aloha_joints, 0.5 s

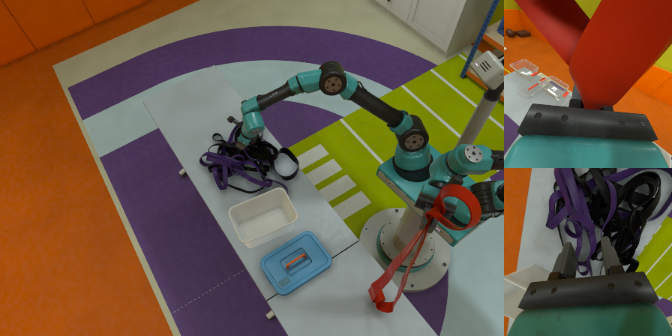R joints 33 33 71 143 -46 43, 633 -662 237, 20 -36 -91, -86 -50 1, 42. L joints -33 4 83 84 -59 72, 561 226 761, 90 44 -4, 44 -90 0, 11. Camera 1119 397 1805, -24 -49 -84, -82 57 -10
[-0.584, 0.064, 1.451, 1.469, -1.028, 1.257, 0.12, 0.581, 0.584, 1.241, 2.499, -0.804, 0.756, 0.44]

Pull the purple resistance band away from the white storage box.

[-0.585, 0.065, 1.449, 1.468, -1.030, 1.256, 0.07, 0.582, 0.585, 1.241, 2.500, -0.804, 0.755, 0.44]
